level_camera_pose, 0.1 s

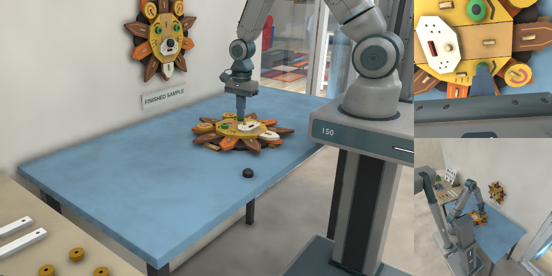R 114 423 1210, 0 100 0, -76 0 65, 0. Base. Camera 1302, 0 39 92, 100 1 0
R529606552500600500424500565000 B500500500

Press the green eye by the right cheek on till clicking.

R529606552500600500424500565033
